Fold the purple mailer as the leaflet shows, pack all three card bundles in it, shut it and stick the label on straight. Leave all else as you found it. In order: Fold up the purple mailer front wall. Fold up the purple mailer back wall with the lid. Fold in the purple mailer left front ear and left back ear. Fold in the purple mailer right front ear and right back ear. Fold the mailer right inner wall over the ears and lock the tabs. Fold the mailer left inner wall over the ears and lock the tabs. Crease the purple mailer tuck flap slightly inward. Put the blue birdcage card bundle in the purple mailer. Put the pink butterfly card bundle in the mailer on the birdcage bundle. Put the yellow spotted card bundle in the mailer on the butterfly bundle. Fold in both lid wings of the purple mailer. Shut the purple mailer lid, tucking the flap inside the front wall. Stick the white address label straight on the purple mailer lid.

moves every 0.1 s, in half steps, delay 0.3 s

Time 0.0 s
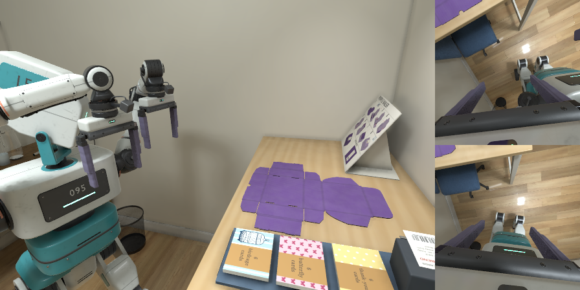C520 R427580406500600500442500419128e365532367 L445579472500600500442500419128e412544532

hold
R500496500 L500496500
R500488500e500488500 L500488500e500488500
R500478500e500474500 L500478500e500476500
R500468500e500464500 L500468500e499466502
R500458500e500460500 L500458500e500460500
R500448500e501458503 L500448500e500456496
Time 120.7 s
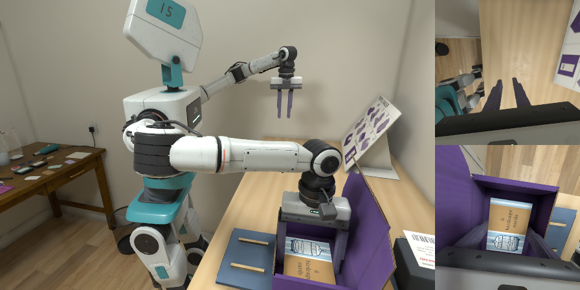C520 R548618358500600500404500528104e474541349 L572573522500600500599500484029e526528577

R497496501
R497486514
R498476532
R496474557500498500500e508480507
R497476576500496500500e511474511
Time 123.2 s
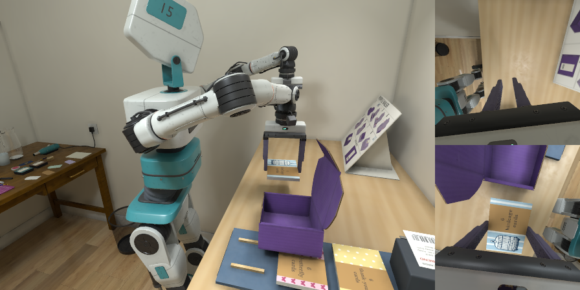C520 R555602451499600500402499519104e510524390 L573573522499600500599500484029e526528577

R507508520
hold
hold
hold
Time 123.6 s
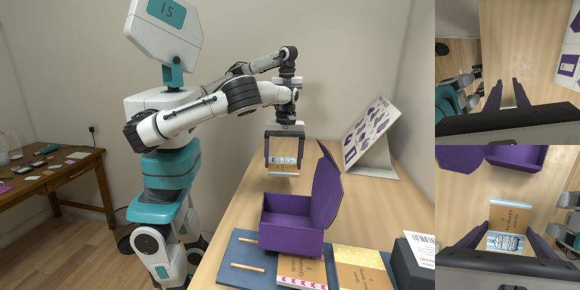C520 R558605461500600500402500519104e514526400 L573573522500600500599500484029e526528577

R500500500
hold
R497498497 L498502495
R483486482 L489508474493502501500
R469472466 L478514448484502502503
R455460451 L470518425479500504500e504512502
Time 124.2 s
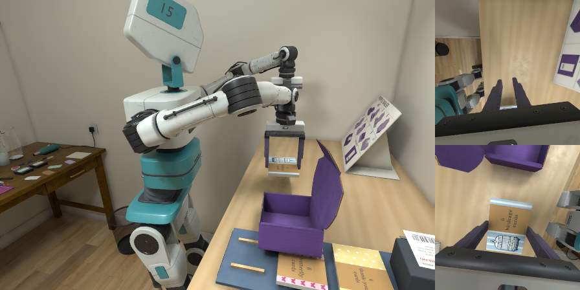C520 R558605461500600500402500519104e515527401 L573573522499600500599500484029e526528577

R446454441 L464522412474500505504e504510500
R448458431 L464526408472502504500
R454466423 L464526408472502506504
R460476417e446492431 L462524407472502506500
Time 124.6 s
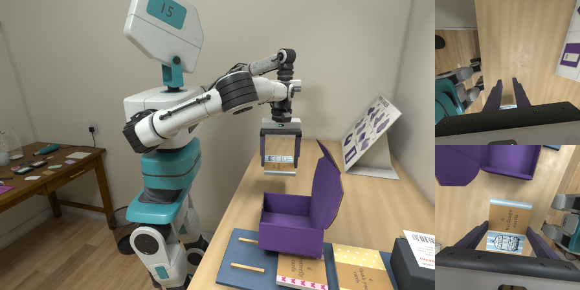C520 R552600454501600500402500519104e510523392 L569576512498599490599501483029e527530577

R467484411e443498434 L462522407472502506500
R472488409 L462522407472502506500
R475490408 L463522410472502506503
R475492408 L463522410472500506500
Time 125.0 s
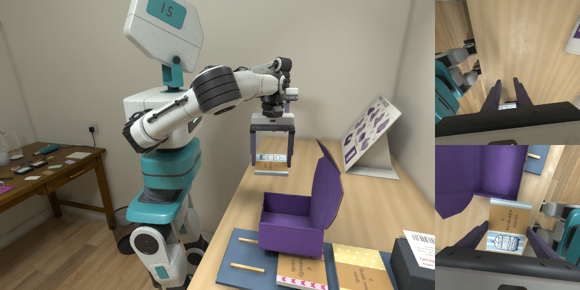C520 R542592438501600501402500519104e498519376 L560581491494595470598501482034e529534576

R475492408 L463522410472500504500
R475492408e437518453 L463522410472502504500e513528479
R475492408 L463520410472502506500
R475492408 L463520410472502506500
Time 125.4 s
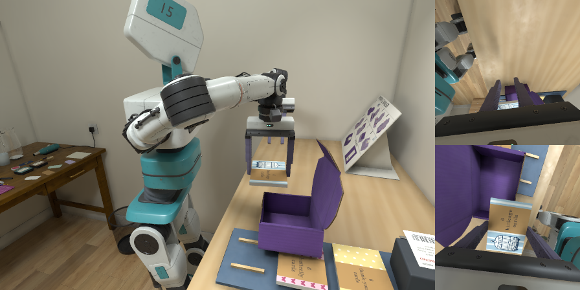C520 R536590418500600501402500519104e485523361 L552586471489586451598501481037e532541573

R475492408 L466520413474502505503
R477490409 L467520417477500504500
R478492411 L470520421481500503500
R480494423 L476520426486500503500
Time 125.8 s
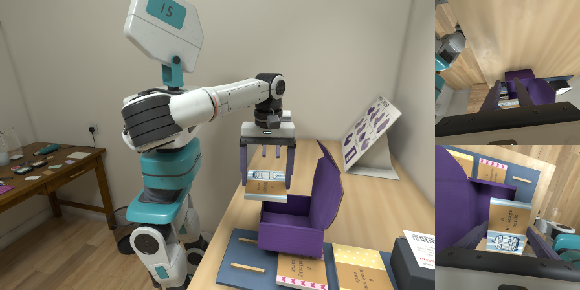C520 R530588397500600501402500519104e470529351 L544591450486574434598501479037e536548567

R484494439e467512491 L481518430488500502500
R492496467 L481518434e511506446
L484518438e510500439
L489516442e507502447
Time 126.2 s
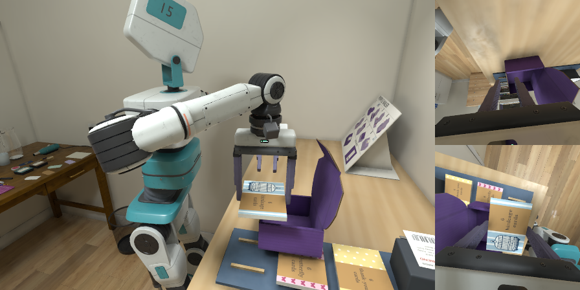C520 R525587378500600501402500519104e459536346 L537595432483564425598501479040e539555558

L490516451e504504454
L494508472e502500475
L497502492e500498494
Le500500500
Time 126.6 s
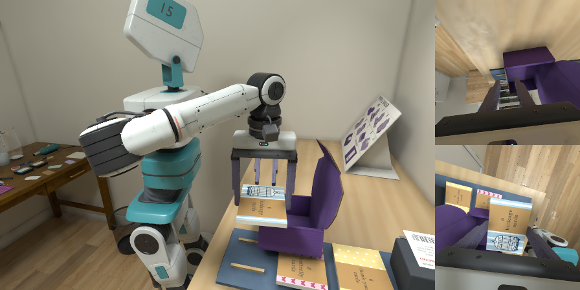C520 R524586374500600500402500519104e456536345 L534599418483562423598500478040e541557545

hold
hold
hold
L497516490500500500495
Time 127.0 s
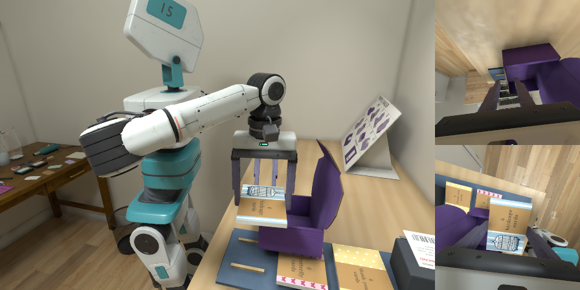C520 R524586374500600500402500519104e456536345 L533600415483561423598500479040e541557542

L494532478500500500489
L492538473
L493538475500500500484
L495534481
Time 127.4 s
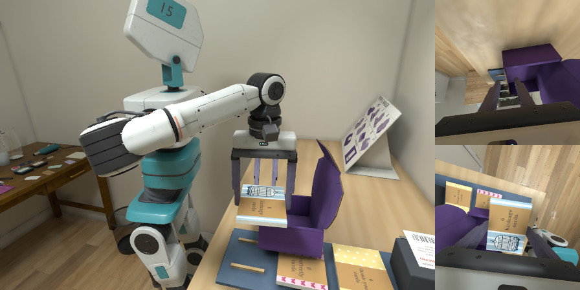C520 R524586374500600500402500519104e456536345 L532603413483562423598500478040e541558541

L495528485
L499516493
hold
L500500500
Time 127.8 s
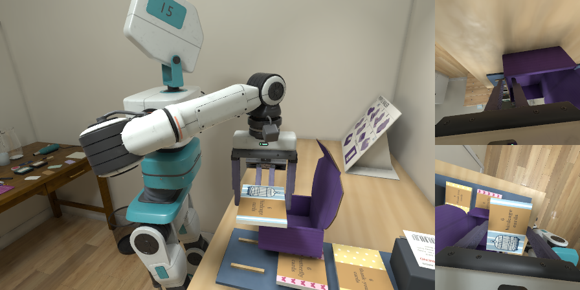C520 R524586374500600500402500519104e456536345 L531610408483562423598500478024e541562535

L500500500500500500476
hold
hold
hold
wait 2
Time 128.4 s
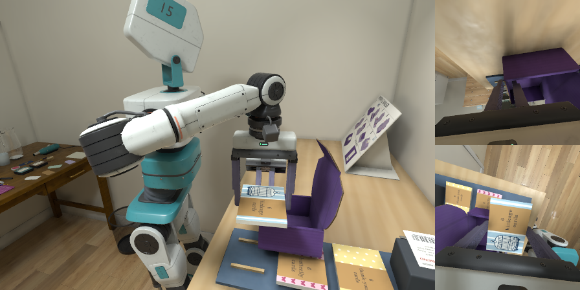C520 R524586374500600500402500519104e456536345 L531612407483562423598500478023e541563534

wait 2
L501492509493498501500
L502486520488498502500
L506486537491500501500
L508492549496500500500
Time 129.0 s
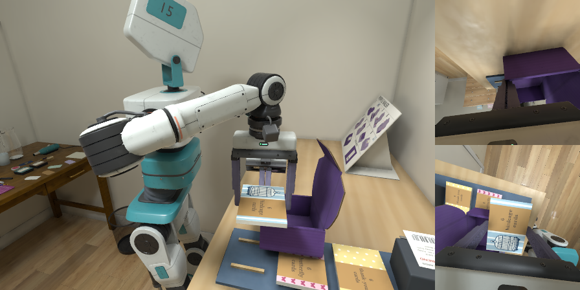C520 R524586374500600500402500519104e456536345 L531612407483562423598500478003e541563534

L508498559
L508500566e493492564
L510500567502500501500e491492565
R500498504 L510500567502498501500
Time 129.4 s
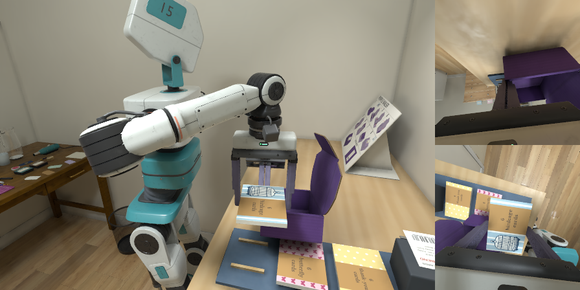C520 R524586374500600500402500519104e456536345 L532610415483557419598500479003e541565544

R511502526 L509502568504498500500
R522506552500498500500 L508504570505500498500
R531508573 L512504572508500497500
R537510584500498500500 L512506576512498498500
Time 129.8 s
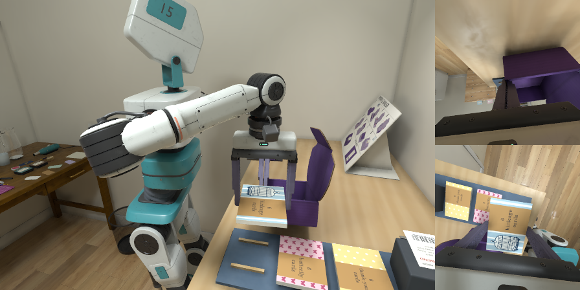C520 R524586374500600500402500520104e457536345 L534610430484557419598500481003e538564559

R539510589e564464533 L510506575513498499500
R539510591501498498500 L510508575514498497500
R537512590501498498500 L511508574514500497500
R535514590 L511508569513500499500
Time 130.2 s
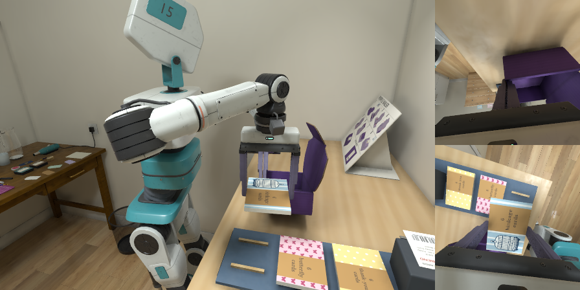C520 R530588389499600500402500518104e468531349 L536611446486562423598500482003e534562572

R537514590 L507506561510498497500
R535516590501498498500e564482556 L508506555507498499500
R533516589e560484559 L508506551507500499500
R532518591e559492563 L508504544505500498500
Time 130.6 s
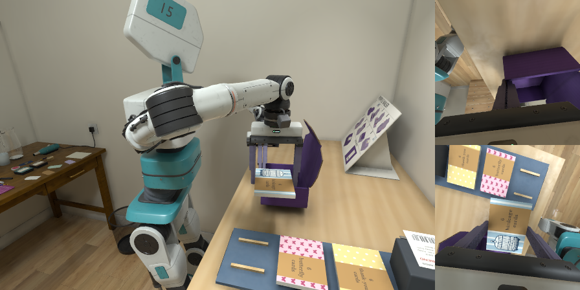C520 R538591409500600499401500517104e483525359 L539613462487570430598501483003e528559582

R532522591e557498566 L505506530
R530522590e554502569 L501510518
R531520588e549504570 L501508507502500501500
R530520586e545508570
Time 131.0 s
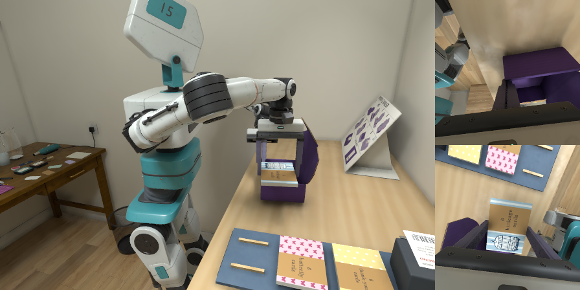C520 R546595429500600499401500516104e497522373 L540614474489574434599500483003e523558589

R526522575e536512564
R520524562e528512554
R515522549
R513518538
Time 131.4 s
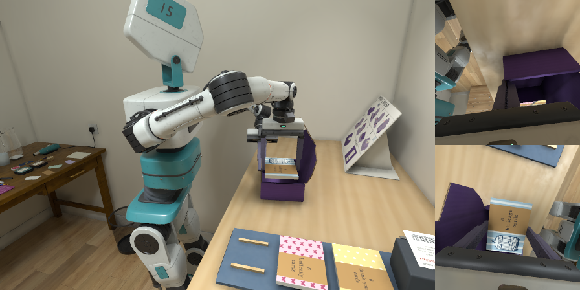C520 R552599446500600499401500516104e509523389 L541615476489575434599500483003e522558590

R507512520
hold
R500500500
hold
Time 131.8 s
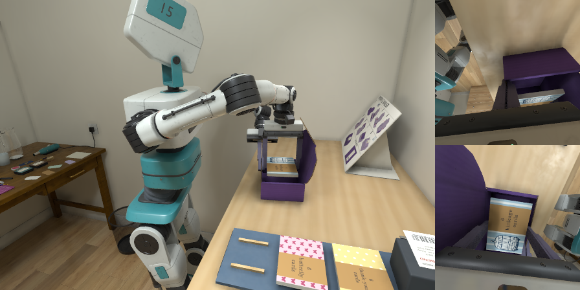C520 R556605460500600500401500516104e514526399 L541615476489575434599500484003e522558590

hold
R501516498
R503536497500502500500
R502548496
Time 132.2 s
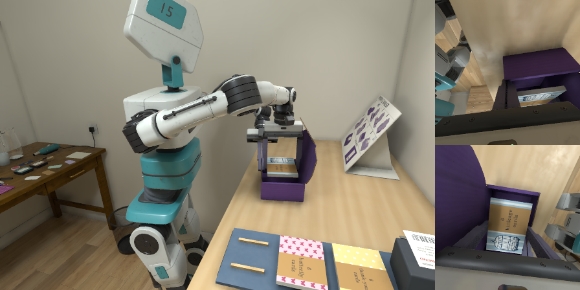C520 R557605461500600500401500516104e514526400 L541615476489575435599500484003e522558590

R501550498
R500548500
R500544500
R500536500
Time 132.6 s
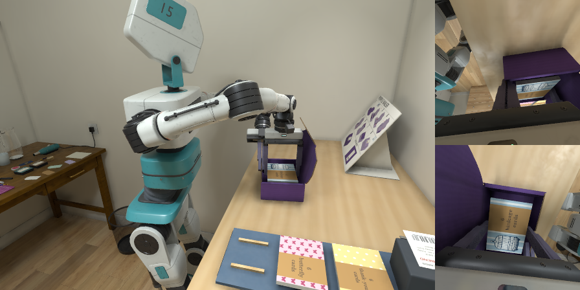C520 R557613461500600500401500517104e516529400 L541615476489575435599500484003e522558590

R500526500500500500510
R500514500500500500504
hold
hold
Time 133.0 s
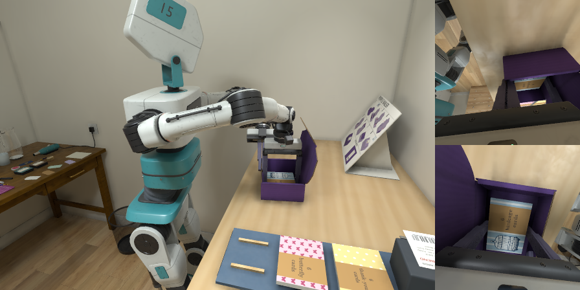C520 R557622461501600500401501517104e517534400 L541615476489575435599500484003e522558590

hold
hold
hold
hold
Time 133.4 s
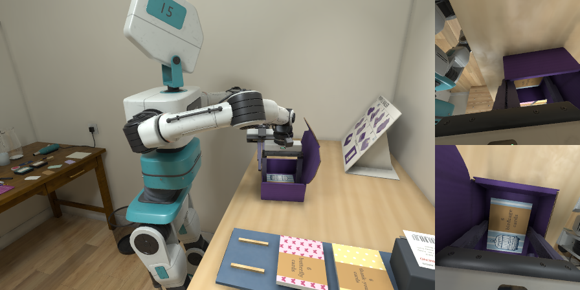C520 R557624460500600500402500517108e517535400 L541615476490575434599500484003e522558590

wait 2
R502474501
R501446503
R501430503
R499426497e487462499
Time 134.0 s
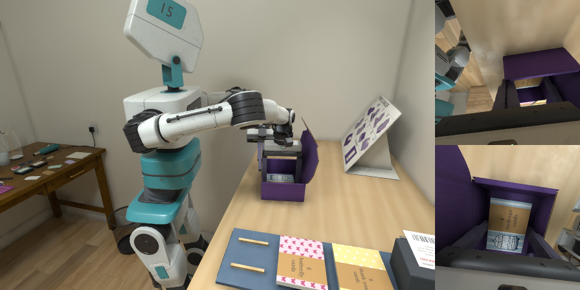C520 R557624461500600500401500517108e517535400 L541615476489575434599500484003e522558590

R494436478e482464482
R487452458501500503500e476474462
R480472433
R476486415
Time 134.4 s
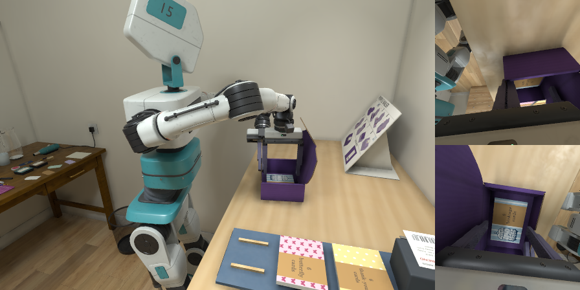C520 R557612461501600500401501517108e515528400 L541615476489575435599500484003e522558590

R477492409
R477494407500502500503
R482496406
R487496404497502501500e453502440
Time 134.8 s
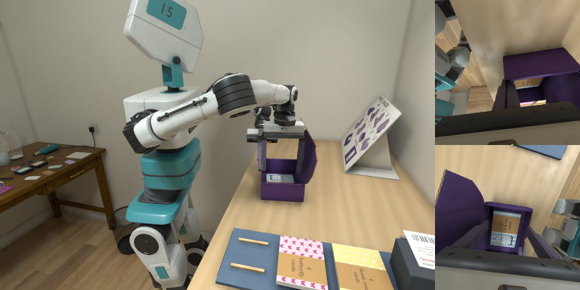C520 R553602447500600501401500517108e508524387 L541615476489575435599500484003e522558590

R491498406497504501500e455504447
R495500407499504502500e455510451
R496500403499504502500
R498498404498506499500
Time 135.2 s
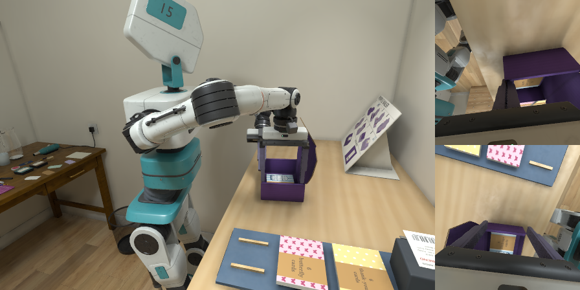C520 R549601429501600501402500518111e498525371 L541615476489575435599500484003e522558590

R497498406498506499500
R495500405499504502500
R496500403499504502500
R496500403498506499500e462508476
